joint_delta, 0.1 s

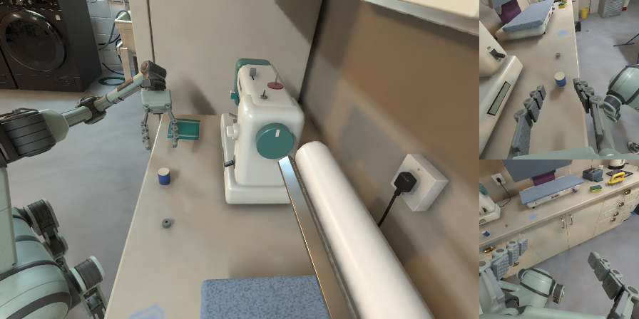R joints 43 89 48 132 -49 101 59, 260 -265 276, 74 38 -56, 23 -92 -32, 116. L joints 116 139 -78 121 -48 85 -42, 274 461 88, 70 -48 -52, -56 -83 0, 60. Torso joints 277. Camera 822 91 525, -47 65 -60, 77 64 9

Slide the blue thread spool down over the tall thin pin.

R500499501500500502500500 L495513507528486471530500
